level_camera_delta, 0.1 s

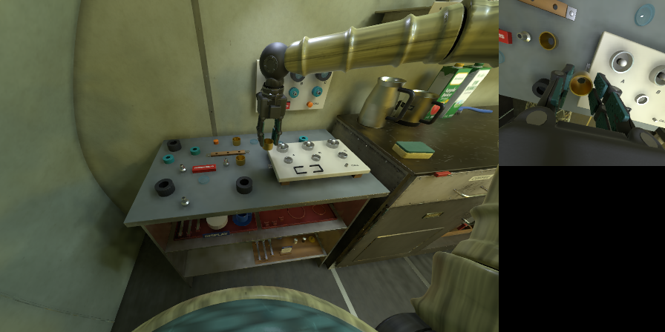R 66 304 515, -2 100 -1, 99 2 14, 38. Base. Head -8 40. Camera 437, 0 64 76, 100 0 0

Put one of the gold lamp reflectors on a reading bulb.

R539509531501500499496 B500500500
